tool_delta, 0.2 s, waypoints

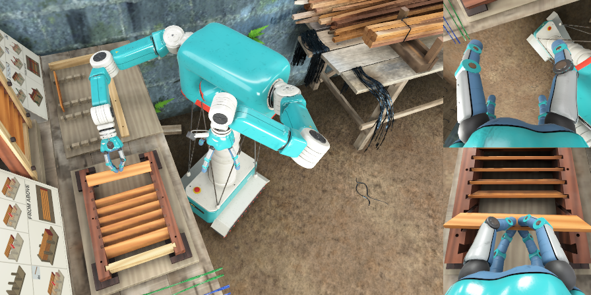R -327 1150 713, 26 71 -65, -84 50 21, 9, tips 0 -11 123, 11 0 123, 0 11 122, -10 0 123. L 45 910 630, 0 100 0, -79 0 61, 126, tips 0 73 123, 73 0 123, 0 -73 123, -73 0 123. Base. Camera 1253, 5 81 58, 100 -6 0

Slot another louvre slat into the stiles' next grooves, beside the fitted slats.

R501500505502500498491t500508496i487498492m499489494r514498493 L500501500500500499500 B500500501
